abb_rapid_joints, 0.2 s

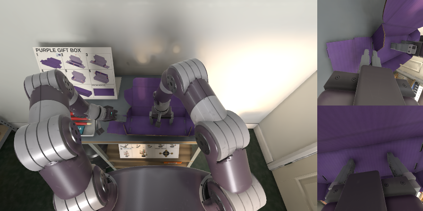R joints -25 46 20 92 0 23 26, 431 -13 15, 0 0 -100, -1 -100 0, 92. L joints 24 32 48 83 67 45 -93, 433 193 38, 21 -63 -75, -22 -78 59, 10. Torso joints 705. Base. Head 0 55. Camera 12 2 770, 57 0 -82, 0 -100 0
T_ROB_R: MoveAbsJ [-25.3,45.7,19.6,91.9,-0.2,22.6,26.2], vmax, fine, tool0;
T_ROB_R: g_MoveTo 92.1;
T_ROB_L: MoveAbsJ [23.7,31.8,48.5,83.1,67.4,45.3,-93.2], vmax, fine, tool0;
T_ROB_L: g_MoveTo 10.0;
Set_torso [705.2];
Set_base [0.0,0.0,0.0];
Set_head [0.0,55.0];

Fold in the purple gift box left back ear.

T_ROB_R: MoveAbsJ [-25.5,46.9,19.8,91.1,-1.6,22.3,27.7], vmax, fine, tool0;
T_ROB_R: g_MoveTo 93.0;
T_ROB_L: MoveAbsJ [23.9,30.1,45.1,86.1,59.1,38.7,-84.6], vmax, fine, tool0;
T_ROB_L: g_MoveTo 19.0;
Set_base [0.1,0.0,0.0];
Set_head [0.1,55.1];
